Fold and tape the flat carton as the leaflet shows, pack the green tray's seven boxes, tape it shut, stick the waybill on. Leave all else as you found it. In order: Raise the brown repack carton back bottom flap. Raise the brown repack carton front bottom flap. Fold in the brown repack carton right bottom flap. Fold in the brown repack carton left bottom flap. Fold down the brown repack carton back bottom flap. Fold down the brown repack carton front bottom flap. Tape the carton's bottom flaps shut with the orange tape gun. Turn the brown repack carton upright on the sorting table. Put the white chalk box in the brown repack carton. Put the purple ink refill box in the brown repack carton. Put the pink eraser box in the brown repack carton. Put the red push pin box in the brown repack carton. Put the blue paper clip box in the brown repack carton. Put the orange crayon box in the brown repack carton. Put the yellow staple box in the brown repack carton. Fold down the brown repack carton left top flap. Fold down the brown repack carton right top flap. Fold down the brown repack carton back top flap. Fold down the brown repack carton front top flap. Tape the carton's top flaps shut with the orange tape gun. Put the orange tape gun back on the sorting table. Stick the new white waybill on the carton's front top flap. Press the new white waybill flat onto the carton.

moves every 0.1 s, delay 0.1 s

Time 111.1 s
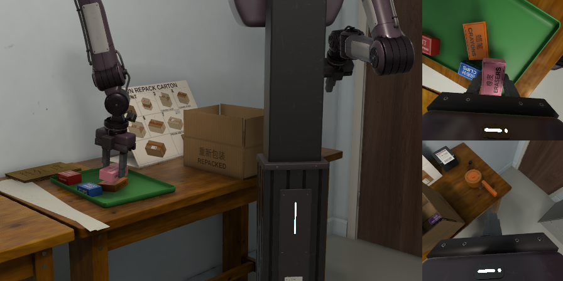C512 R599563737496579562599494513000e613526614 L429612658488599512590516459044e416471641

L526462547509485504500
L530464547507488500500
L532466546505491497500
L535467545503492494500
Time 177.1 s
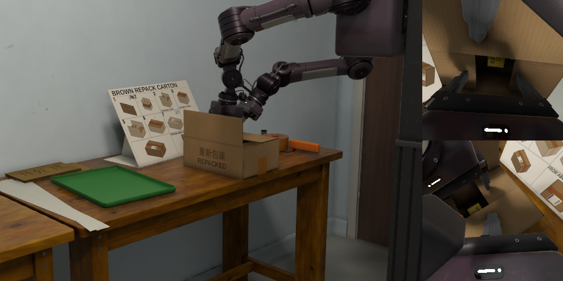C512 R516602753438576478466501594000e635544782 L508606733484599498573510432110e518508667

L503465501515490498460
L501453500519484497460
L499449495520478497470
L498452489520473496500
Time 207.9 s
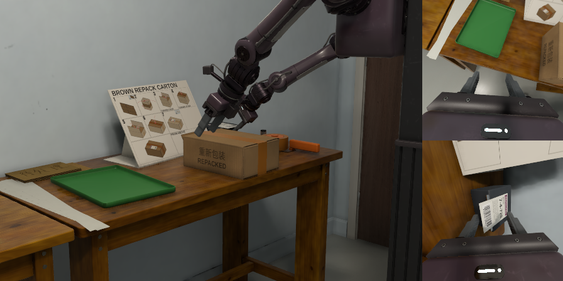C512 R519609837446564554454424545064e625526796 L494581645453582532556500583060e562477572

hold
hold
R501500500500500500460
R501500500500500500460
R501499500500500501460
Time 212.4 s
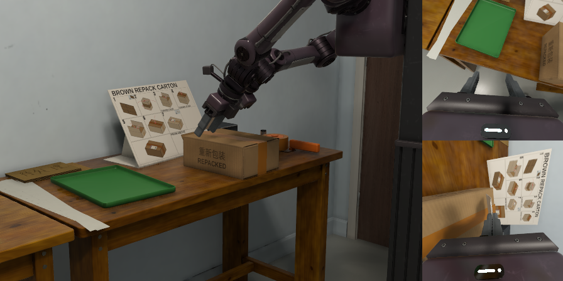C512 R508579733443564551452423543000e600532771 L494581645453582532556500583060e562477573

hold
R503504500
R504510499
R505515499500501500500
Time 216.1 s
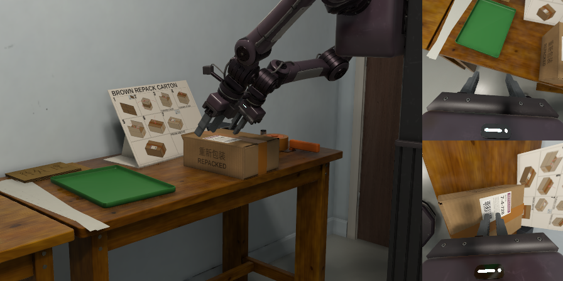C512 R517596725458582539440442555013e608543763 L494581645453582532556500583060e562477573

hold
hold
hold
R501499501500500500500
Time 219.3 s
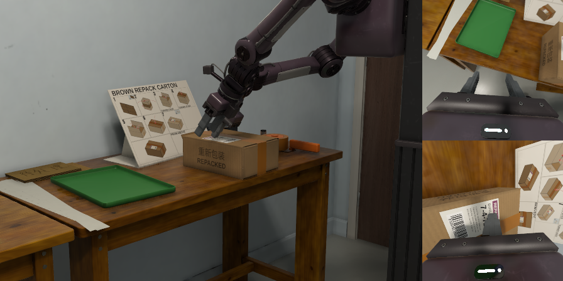C512 R502603739461585536438447557000e602540760 L495581645452582532556500583060e562477573

hold
hold
hold
hold
R502502502500500500540
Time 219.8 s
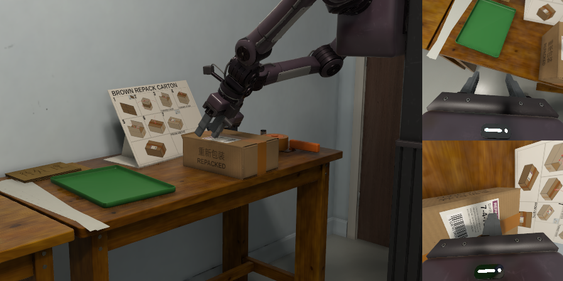C512 R502603739460584536438446557000e601540760 L495581645452582532556500583060e562477573

R503496502500500500540
R507486503500500500540
R514476503501500500540
R527471505501500502540
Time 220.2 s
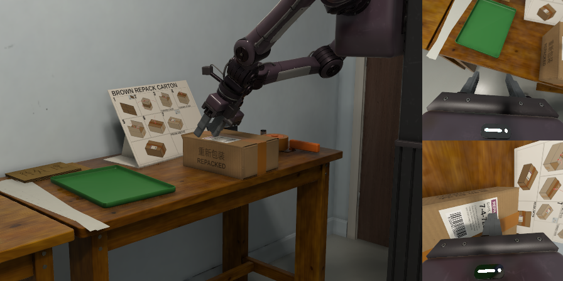C512 R502601739461585536437447557005e603541761 L494581645453582532556500583060e562477573

R538472510501500503540
R544474516500500503540
R547476520500499502532
R547476523501499502500
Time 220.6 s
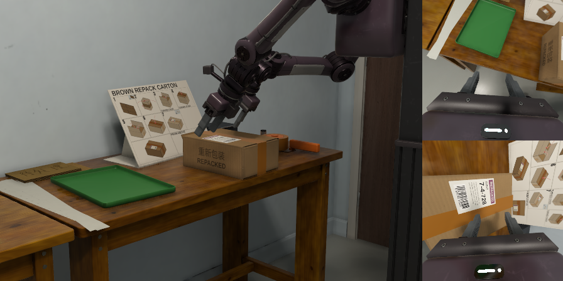C512 R517588743457583536439444556062e617546769 L494581645452582532556500583060e562477573

R545475526502499502500
R541476527501498501500e543510501
R536477526e541512490
R526483521500499500500e531511486
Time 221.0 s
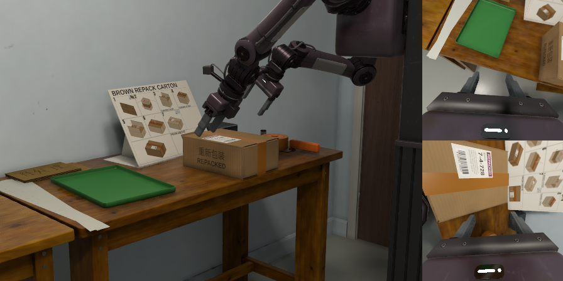C512 R538576755454581536439441554080e643551772 L494581645453582532556500583060e562477573

R517489514
R508494507
hold
R501500501
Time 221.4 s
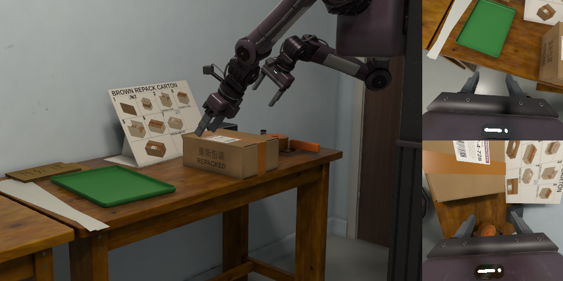C512 R544572760453581535439442553080e648554769 L494581645453582532556500583060e562477573

hold
hold
hold
hold
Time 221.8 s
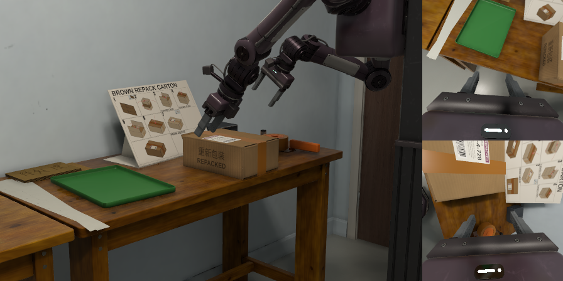C512 R544572760454581536439442553080e648553769 L494581645453582532556500583060e562477573

hold
hold
hold
hold
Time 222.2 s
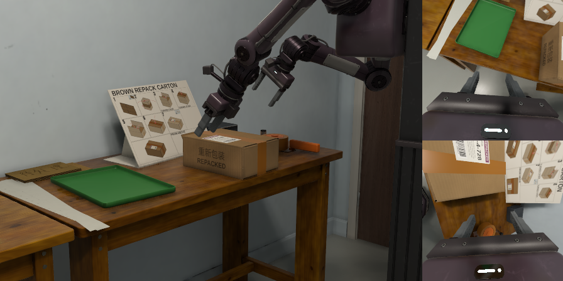C512 R544572760454581536439442553080e648553769 L494581645453582532556500583060e562477573

hold
hold
hold
hold
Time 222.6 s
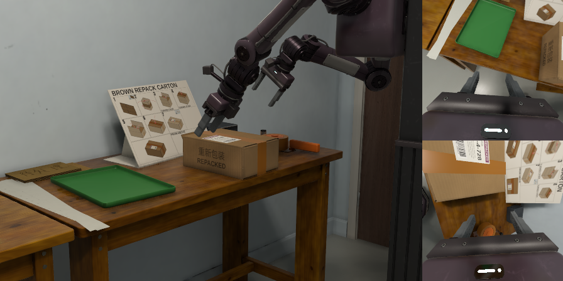C512 R544572760454581536439442553080e648553769 L494581645453582532556500583060e562477573

done
